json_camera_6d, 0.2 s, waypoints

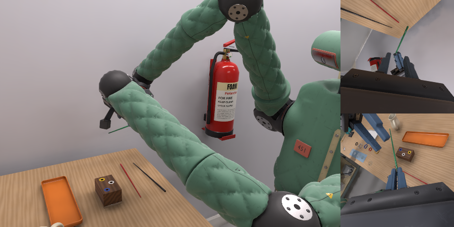R -138 27 1020, -14 85 -50, -91 9 40, 4. L -149 17 930, -2 42 91, -78 -57 25, 35. Camera 579, 3 -95 -32
{"right": {"position": [-0.138, 0.027, 1.020], "rotation": [-0.388, -0.513, -0.766, -0.911, 0.087, 0.403], "gripper": 0.004}, "left": {"position": [-0.149, 0.017, 0.930], "rotation": [-0.620, 0.705, -0.344, -0.784, -0.570, 0.245], "gripper": 0.035}}

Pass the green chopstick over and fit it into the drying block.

{"right": {"position": [-0.138, 0.026, 1.021], "rotation": [-0.389, -0.516, -0.763, -0.910, 0.086, 0.405], "gripper": 0.000}, "left": {"position": [-0.148, 0.022, 0.941], "rotation": [-0.613, 0.710, -0.346, -0.790, -0.564, 0.242], "gripper": 0.035}}
